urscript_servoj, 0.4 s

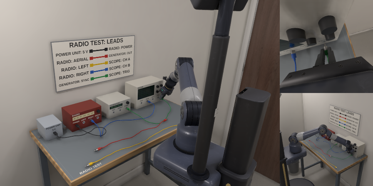R joints 50 74 41 26 46 -57, 578 -499 51, 48 -7 -88, -13 -99 1, 13. Torso joints 577. Base. Camera -333 875 744, 59 -72 -37, -76 -65 4
servoj([0.8655, 1.2833, 0.7158, 0.4601, 0.8035, -1.0018])
rq_move(225)
set_torso([0.577])
set_base([0.000, 0.000, 0.0000])

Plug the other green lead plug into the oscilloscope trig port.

servoj([0.8554, 1.3144, 0.6555, 0.4606, 0.8185, -0.9833])
rq_move(239)
set_base([0.000, 0.000, 0.0002])
